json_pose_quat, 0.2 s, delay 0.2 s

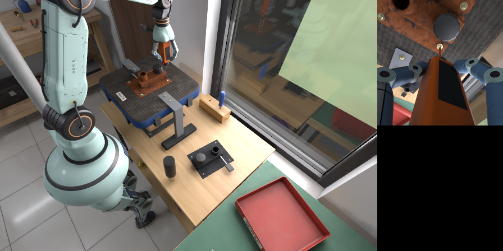R 471 107 383, -2 -1 -100, 100 -1 -2, 41, tips 0 -27 145, 26 16 146, -25 15 146. Base. Camera 12 -586 916, 40 46 -79, 75 -66 0
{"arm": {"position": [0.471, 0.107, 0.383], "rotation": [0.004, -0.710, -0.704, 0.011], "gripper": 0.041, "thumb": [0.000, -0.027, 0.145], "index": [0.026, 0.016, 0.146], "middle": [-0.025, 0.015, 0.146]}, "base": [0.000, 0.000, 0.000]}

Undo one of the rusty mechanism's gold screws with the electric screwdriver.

{"arm": {"position": [0.471, 0.106, 0.371], "gripper": 0.027, "thumb": [0.000, -0.005, 0.135], "index": [-0.010, -0.001, 0.125], "middle": [0.009, 0.000, 0.125]}}
